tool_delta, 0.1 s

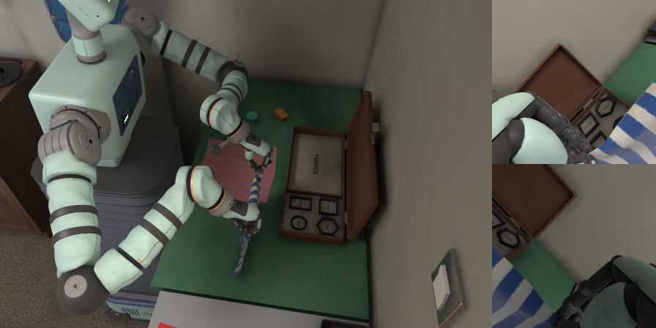R -4 816 524, 9 100 0, 98 -9 -16, 0, tips 13 24 104, 17 35 103, 3 35 104. L 27 816 713, 7 100 -4, -98 8 18, 0, tips 14 -26 104, 17 -37 104, 3 -36 105. Base. Camera 1025, -1 75 67, 100 2 0

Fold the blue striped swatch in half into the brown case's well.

R529508458497502499500t503524490i498487492m501493496 L472492456503500499500t502473489i498515491m501507495 B500500500
